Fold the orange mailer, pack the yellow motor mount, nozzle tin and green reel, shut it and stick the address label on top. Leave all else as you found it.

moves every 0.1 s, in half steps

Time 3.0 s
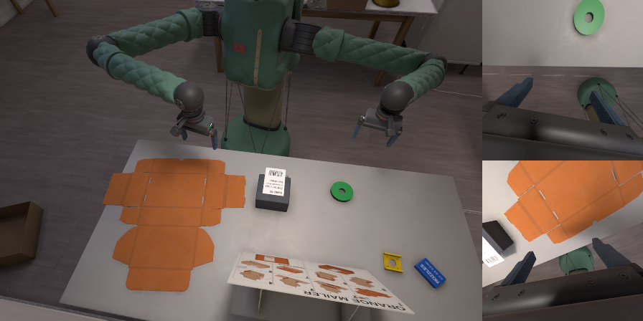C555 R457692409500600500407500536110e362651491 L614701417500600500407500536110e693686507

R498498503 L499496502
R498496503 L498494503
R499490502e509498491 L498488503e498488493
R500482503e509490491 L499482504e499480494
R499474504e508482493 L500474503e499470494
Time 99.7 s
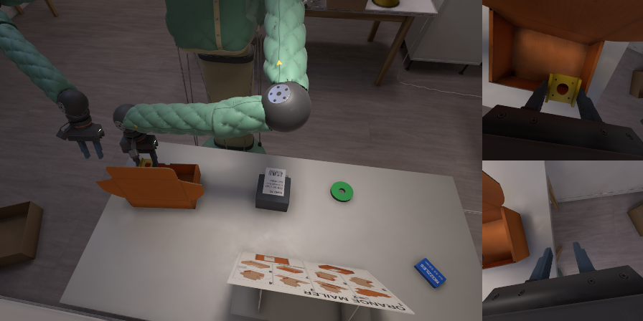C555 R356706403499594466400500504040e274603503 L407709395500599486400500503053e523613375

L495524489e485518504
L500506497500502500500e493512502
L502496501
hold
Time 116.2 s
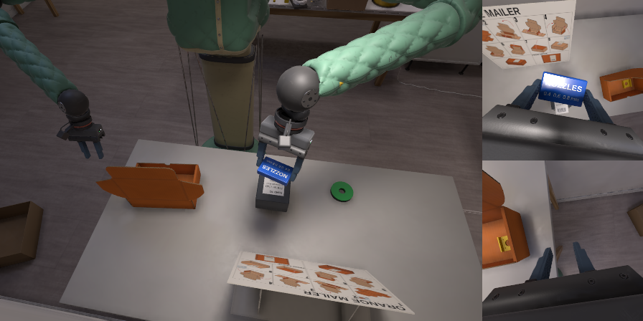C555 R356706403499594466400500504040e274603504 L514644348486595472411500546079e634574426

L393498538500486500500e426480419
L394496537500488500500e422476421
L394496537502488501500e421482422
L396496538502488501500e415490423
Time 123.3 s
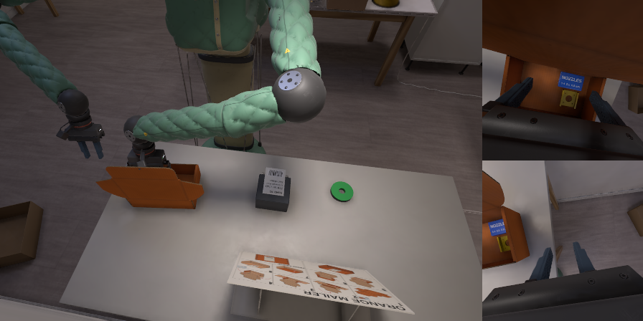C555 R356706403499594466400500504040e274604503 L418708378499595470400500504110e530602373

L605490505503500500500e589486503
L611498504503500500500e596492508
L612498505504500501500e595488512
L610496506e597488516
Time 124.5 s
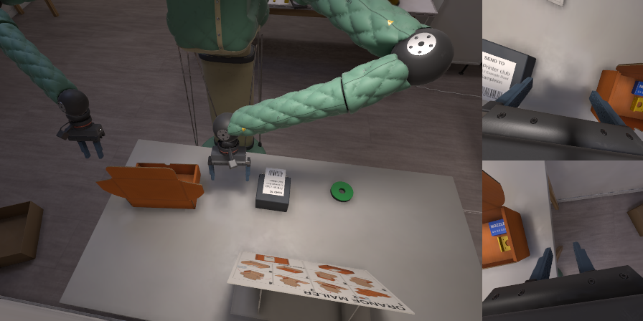C555 R356706403499594466400500504040e274603504 L487707380499597476400500504110e595592391

L612498505504500501500e610512573
L614496504e611514581
L612498505503500500500e595502577
L611498504504500498500e587510581
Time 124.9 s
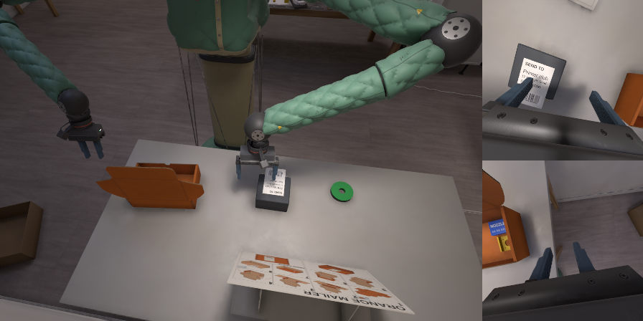C555 R356706404499594466400500504040e274604504 L510707381499598478400500504110e618593408

L611496504e592512592
L612498505503500500500
L608496505503500500500
L611496504
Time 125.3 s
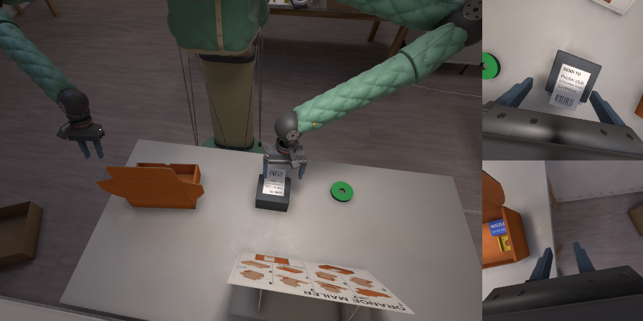C555 R356706403499594466400500504040e274604504 L533707382499598481400500504110e636594428

L611498507503500500500e561508596
L610502506503500500500
L608508505503498500500
L604518504
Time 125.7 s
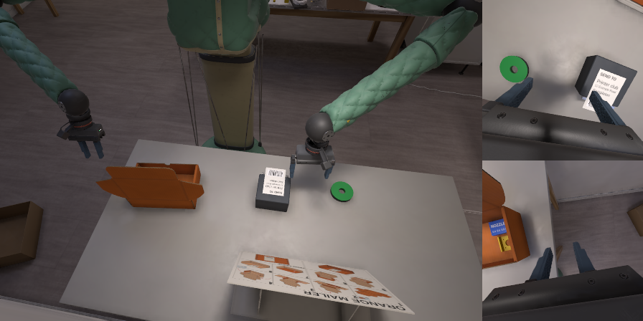C555 R356706404499594466400500504040e274604504 L556708383499599483400500503110e649594450

L601528504503500500500
L596542504
L591548504503500500500
L592550506
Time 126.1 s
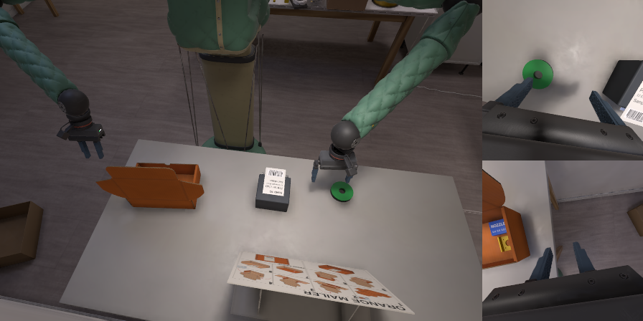C555 R356706403499594466400500504040e274604504 L576717383499599485400500503110e655595463

L585546505503500500500
L574538504
L555528503
L528514503
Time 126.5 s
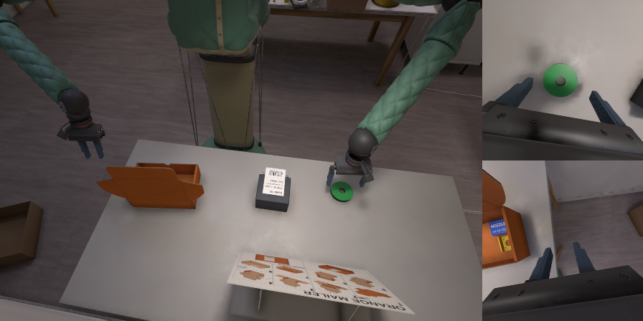C555 R356706403498594466400500504040e274604504 L591726384499599486400500503110e657596469

L508502503
hold
hold
hold
hold
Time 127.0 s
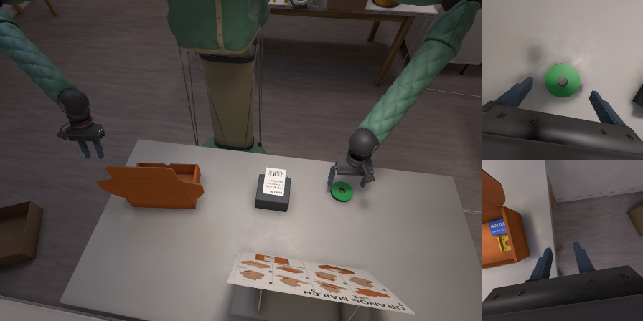C555 R356706403498594466400500504040e274604504 L591726384499599486400500503110e657596470

L496496502
hold
L496498502
hold
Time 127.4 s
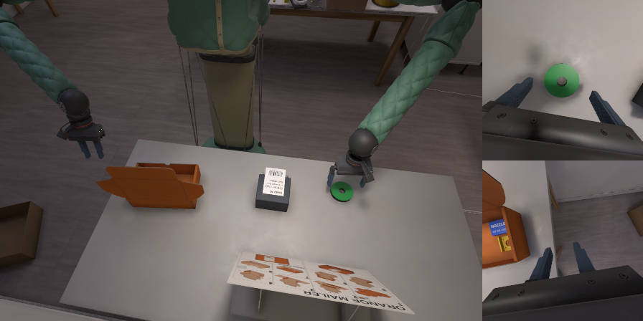C555 R356706403498594466400500504040e274604504 L590726384499599486400500503110e657596469

hold
hold
L500514500
L500534500
L501546498
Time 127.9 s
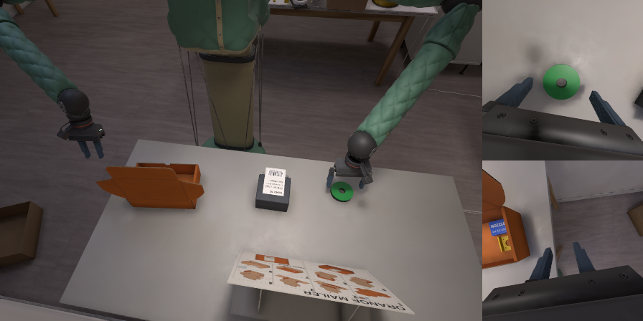C555 R356706404498594466400500504040e274604504 L590729384499599486400500503110e656597467

L501546498
L498538499
L499526502
L499512504
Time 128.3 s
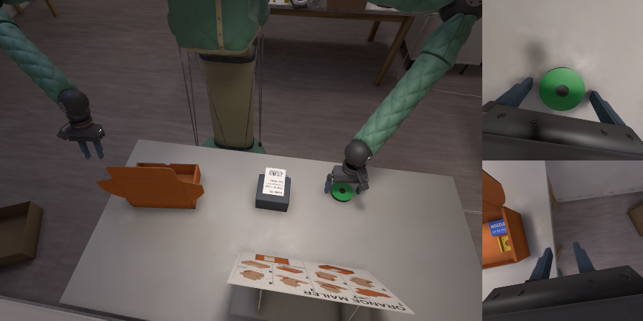C555 R356706403498594466400500504040e274604504 L591738383499599486400500503110e654599462

hold
hold
L499496502500500500482
hold
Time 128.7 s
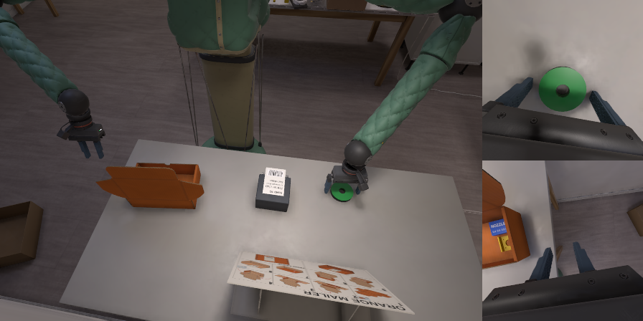C555 R356706403498594466400500504040e274604504 L591739383499599486400500503110e654600461

hold
hold
L499496502500500500486
hold
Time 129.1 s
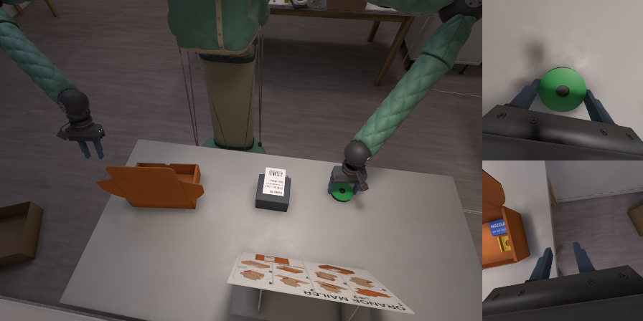C555 R356706403498594466400500504040e274604504 L591739383499599486400500504082e654600461

hold
hold
L499496502500500500495
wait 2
L496474502
L490450503
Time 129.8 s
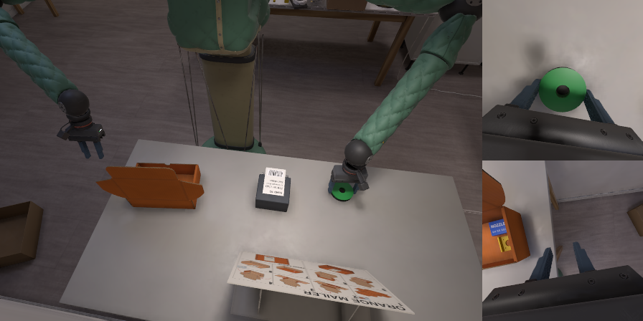C555 R356706403498594466400500504040e274604504 L590736383499599486400500503082e654599462

L476430505
L458424507
L438422507
L419426505
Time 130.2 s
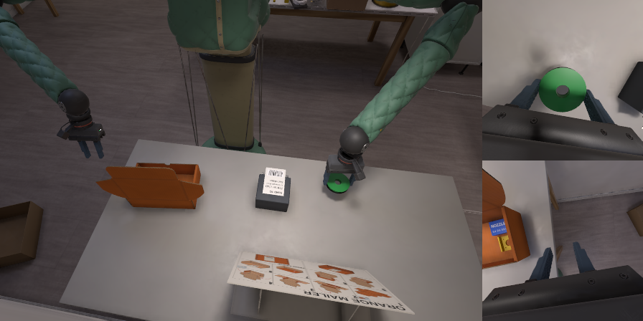C555 R356706404498594466400500504040e274604504 L581721384499599486400500503082e656597466

L412432508e485494459
L408434507
L404444506
L402460508500500500500
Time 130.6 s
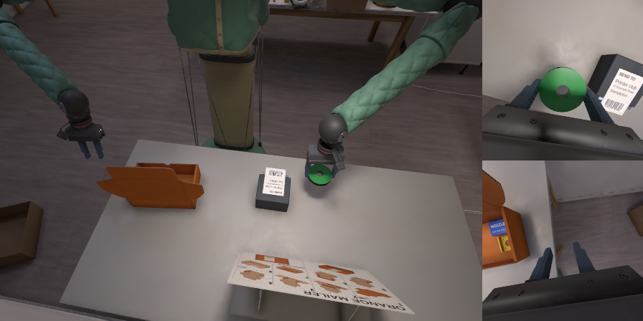C555 R356706403498594466400500504040e274604504 L561709385499599486400500503082e653595459

L399476510
L394488509e452508403
L391496510500500500500
L391496507
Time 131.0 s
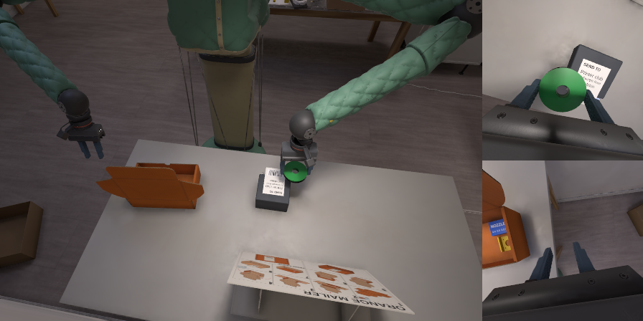C555 R356706403498594466400500504040e274604504 L539707386500599486400500503082e645597442

L389498510
L389496510e424518397
L389496510e418516398
L392496508e415520406
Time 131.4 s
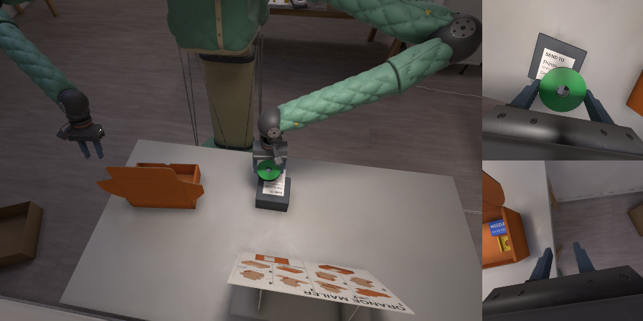C555 R356706403499594466400500504040e274604504 L515707388500599486400500503082e630601422

L391498510e413526412
L394498509e408522416
L392498508e403524419
L390498509e398526423
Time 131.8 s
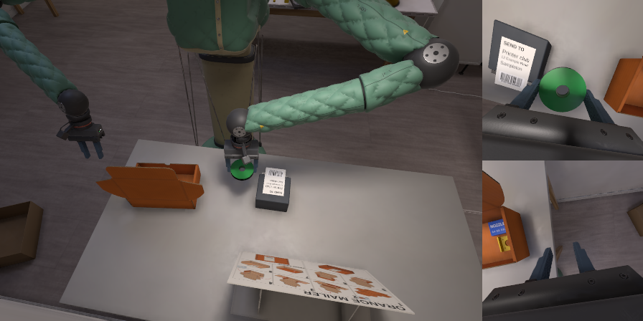C555 R356706403499594466400500504040e274604504 L492707389500599486400501503082e612606404

L393498511e396528432
L391496510e396524436
L394496509e394520442
L394498509e392522448
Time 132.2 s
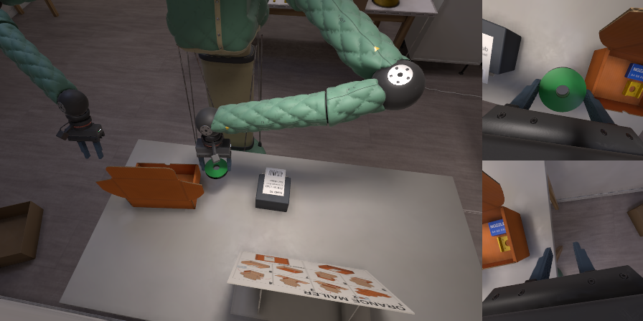C555 R356706403499594466400500504040e274603504 L468707390500599486400501503082e590611390

L394498509e388522453
L394498509e391522460
L394498509e389524466
L396498506e392520471
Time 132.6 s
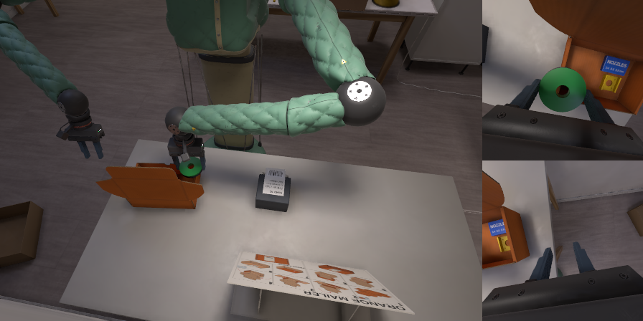C555 R356706403499594466400500504040e274603504 L445707392500599486400501503082e567615382

L408506500e402520478
L424516492
L452524485
L476524482
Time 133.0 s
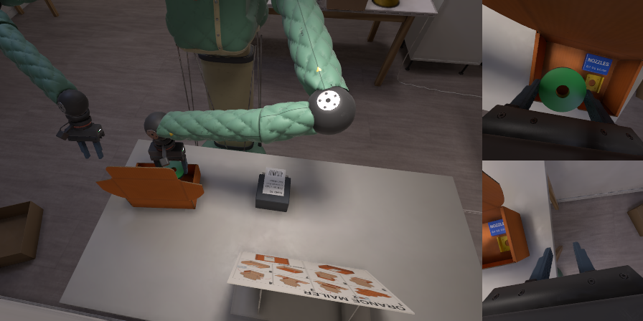C555 R355706403499594466400500504040e274604504 L431711389500599486400501503082e551619379

L493516490
L500504497
hold
hold
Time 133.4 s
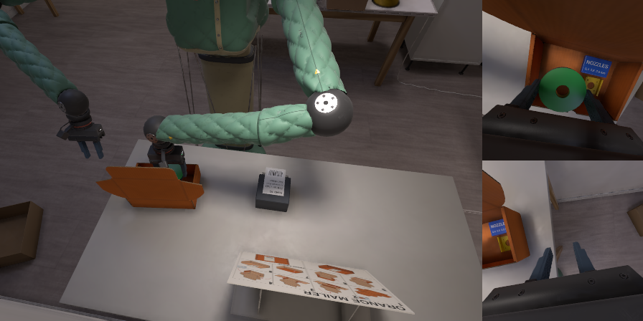C555 R356706403499594466400500504040e274604504 L430713388500599486400500503082e550621379

hold
hold
L504498501
L507498500
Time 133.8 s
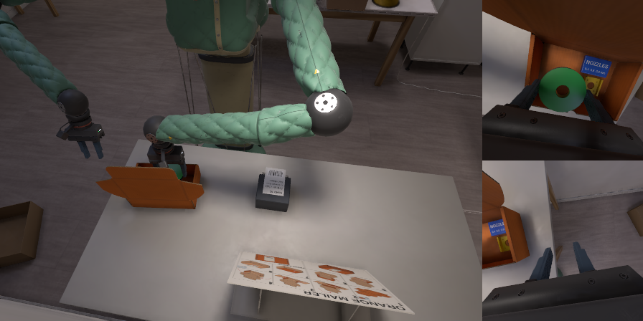C555 R356706403499594466400500504040e274604504 L431713388500599486400500503082e550621379

hold
L503496502
hold
hold
L501520498
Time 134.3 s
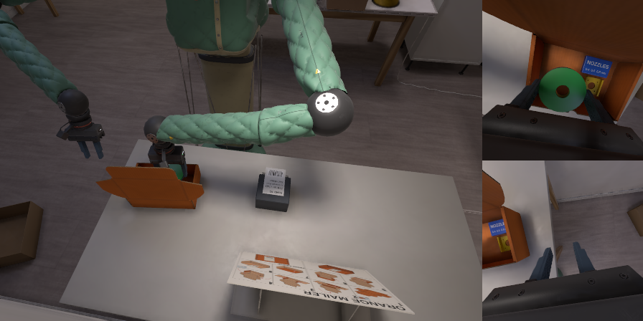C555 R356706403499594466400500504040e274604504 L431713388500599486400500503082e550621379

L502544494e486526505
L501566491e482534507
L503574490e484538508
L503570492
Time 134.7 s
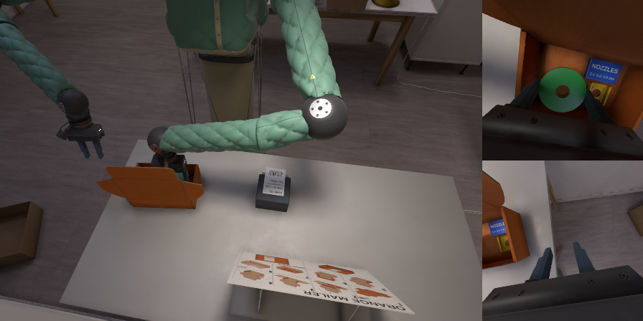C555 R356706403499594466400500504040e274604504 L431726386500599486400500503082e548627380

L504556495
L502540497
L503530500
L502520501
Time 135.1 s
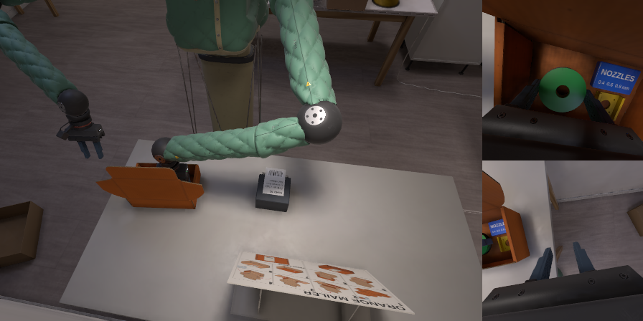C555 R356706403499594466400500504040e274604504 L431736385500599486400500503082e547633382

L502512501500500500510
L502506501500500500509
hold
hold
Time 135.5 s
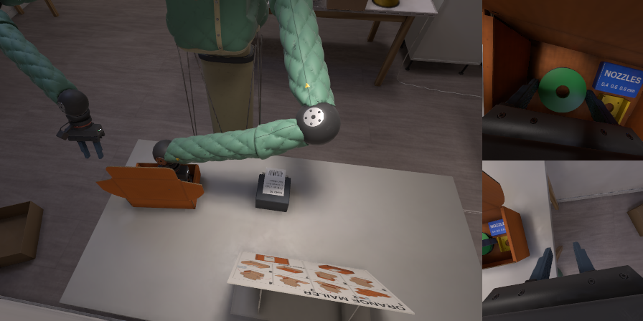C555 R356706403499594466400500504040e274604504 L431738385500599486400500503091e547634382

hold
hold
L502474504e495486494
L502450504e497472490
L500426503e502460487
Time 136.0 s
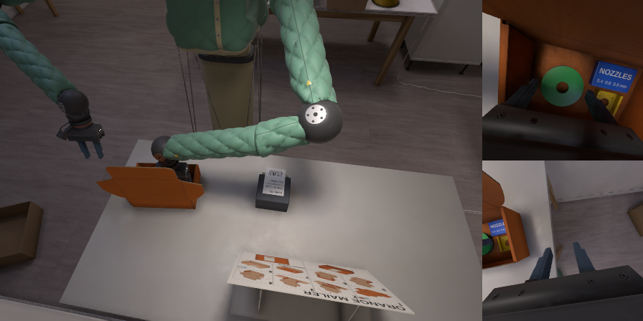C555 R356706403499594466400500504040e274604504 L431732385500599486400500503091e548631381

R503496502 L502412504e507456488
L507408508e511456488
L516410509497500500460e517454490
R503498502500498500500 L532424514497500500460e528462496
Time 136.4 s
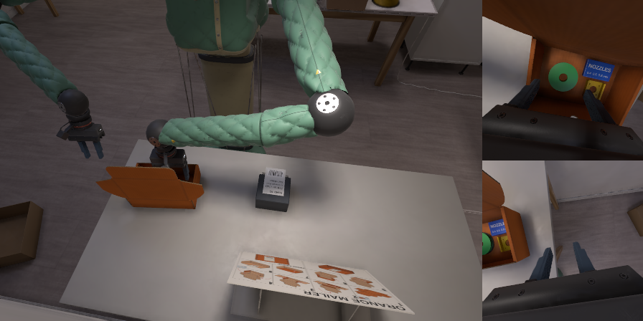C555 R356706403499594466400500504040e274604504 L433713386499599485400500503074e551621379

L551442518496500499460e544466500
L575466520493500500477e560478509
L590484523490500500500e573486516
L598492525487500501500e581490522
